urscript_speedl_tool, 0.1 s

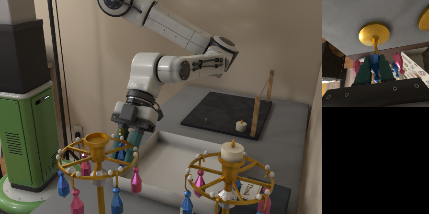R -82 396 638, -26 78 -57, 91 0 -42, 23. Base. Camera 1367, 1 39 92, 100 -1 0

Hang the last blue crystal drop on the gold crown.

speedl(in_tool([-0.033, -0.003, 0.042, 0.00, 0.00, 0.00]), a=5)
rq_move(209)
set_base([0.000, 0.000, 0.00])
